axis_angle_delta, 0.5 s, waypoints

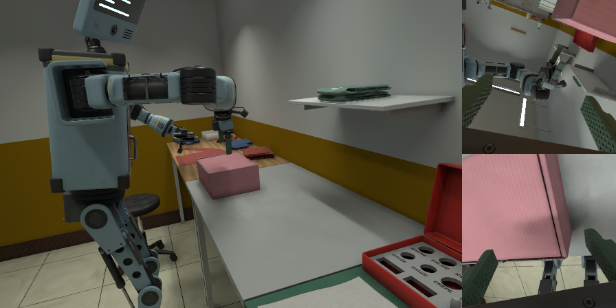R 437 -84 223, 4 29 -96, -1 -96 -29, 98. L 334 291 200, 3 -100 0, 99 3 -10, 100. Base. Camera 148 -1209 466, 26 94 -24, 95 -29 -10

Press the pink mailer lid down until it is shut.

right position: -3.9 -7.3 2.6; rotation: -0.22 0.85 -0.47 0.4; gripper: 11.0
left position: -1.0 1.7 1.9; rotation: -0.27 0.96 -0.11 0.8; gripper: 11.0
base: 0.0 0.0 0.0
